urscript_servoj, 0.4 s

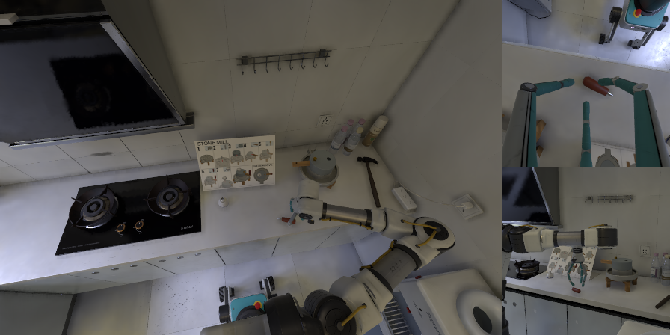R joints 106 75 -112 140 82 -82 -4, 418 -300 64, 2 -2 -100, 36 93 -1, 56, tips 0 -34 199, 30 17 199, -30 17 199. Torso joints 310. Base. Camera 105 -23 1024, 56 -10 -82, -18 -98 0
servoj([1.8476, 1.3047, -1.9493, 2.4390, 1.4376, -1.4237, -0.0620])
rq_move(173)
set_thumb([0.000, -0.034, 0.199])
set_index([0.030, 0.017, 0.199])
set_middle([-0.030, 0.017, 0.199])
set_torso([0.310])
set_base([0.000, 0.000, 0.0000])

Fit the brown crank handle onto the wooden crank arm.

servoj([1.8336, 1.2952, -1.9521, 2.4237, 1.4523, -1.4185, -0.0403])
rq_move(174)
set_thumb([0.000, -0.035, 0.199])
set_middle([-0.030, 0.017, 0.200])
